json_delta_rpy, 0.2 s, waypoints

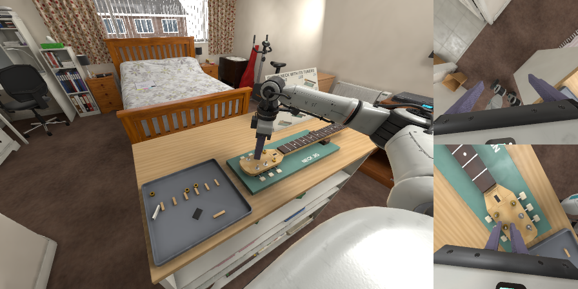R 435 -430 65, 0 0 -100, -67 74 0, 24. L 439 322 201, -1 0 -100, 74 -68 0, 128. Base. Camera 142 -46 471, 66 -42 -62, -54 -84 0

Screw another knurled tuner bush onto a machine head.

{"right": {"position": {"x": 1.2, "y": 0.2, "z": 0.3}, "rotation": {"roll": 0.0, "pitch": 0.0, "yaw": 26.3}, "grip": 0.23}, "left": {"position": {"x": 0.1, "y": 0.0, "z": 0.2}}}
